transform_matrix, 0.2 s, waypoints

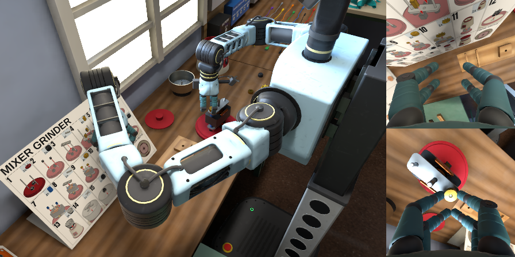R 353 2 134, 0 0 -100, -63 78 1, 19, tips 18 -18 130, 19 18 131, -19 8 127, -19 -7 127. L 426 358 200, -1 0 -100, -23 -97 0, 43, tips 19 30 131, 19 -30 131, -19 -29 131, -19 30 131. Base. Camera -68 674 815, 42 -57 -70, -81 -58 0
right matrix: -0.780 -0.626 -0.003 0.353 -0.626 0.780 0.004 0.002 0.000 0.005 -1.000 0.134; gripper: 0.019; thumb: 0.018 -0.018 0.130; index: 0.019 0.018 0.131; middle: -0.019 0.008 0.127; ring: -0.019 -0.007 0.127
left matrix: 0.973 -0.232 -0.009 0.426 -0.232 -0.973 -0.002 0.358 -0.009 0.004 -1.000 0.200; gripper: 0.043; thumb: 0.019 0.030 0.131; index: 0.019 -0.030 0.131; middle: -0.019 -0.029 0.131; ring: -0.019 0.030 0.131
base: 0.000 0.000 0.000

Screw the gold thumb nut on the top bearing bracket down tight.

right matrix: -0.877 -0.481 -0.003 0.356 -0.481 0.877 0.004 0.000 0.001 0.005 -1.000 0.135; gripper: 0.018; thumb: 0.018 -0.019 0.130; index: 0.019 0.019 0.131; middle: -0.019 0.009 0.127; ring: -0.019 -0.008 0.127
left matrix: 0.973 -0.232 -0.009 0.426 -0.232 -0.973 -0.001 0.358 -0.009 0.003 -1.000 0.200
